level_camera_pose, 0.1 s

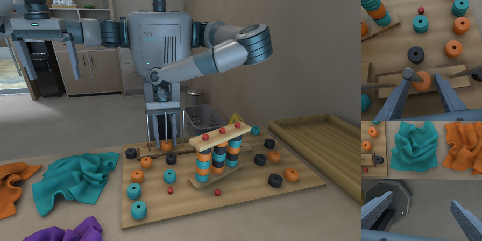R -413 183 627, 0 100 0, -99 0 -11, 128. L -50 447 616, 10 91 -39, -97 0 -24, 56. Base. Camera 495, 1 48 87, 100 -2 0
R397546407500600500401500489128 L488612404510591461403500476056 B500500500

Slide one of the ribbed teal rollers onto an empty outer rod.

L489603398510591461403500476056
